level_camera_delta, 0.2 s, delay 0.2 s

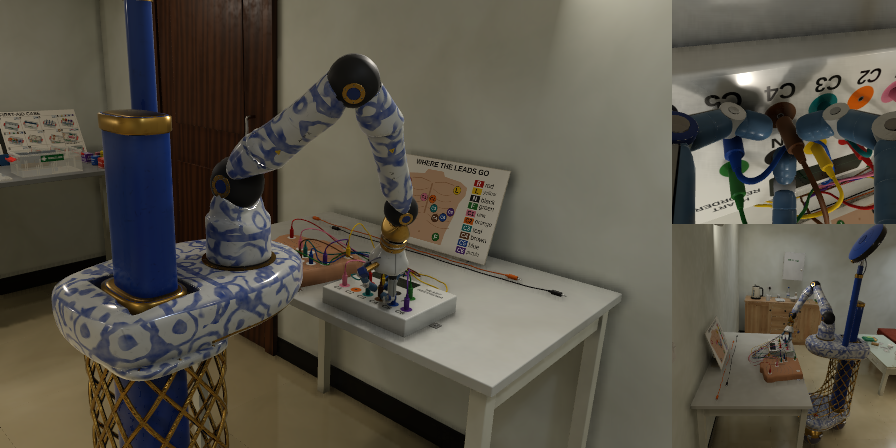R 124 549 1314, -10 93 36, -24 -38 89, 20, tips 0 -18 133, 16 9 132, -16 10 132. Base. Camera 614, 1 28 96, 100 -3 0

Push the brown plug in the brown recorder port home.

R499499504465500490499t500500500i500500500m501499500 B500500500
